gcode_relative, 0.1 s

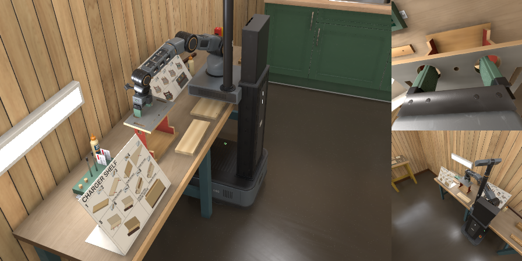R 233 598 225, 10 -1 -99, -2 -100 1, 82. Base. Camera -689 1923 1305, 34 -71 -61, -92 -40 -5

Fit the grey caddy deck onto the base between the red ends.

G91 G1 X0.7 Y0.6 Z-0.1 A-0.2 B0.5 C0.0 S72.0
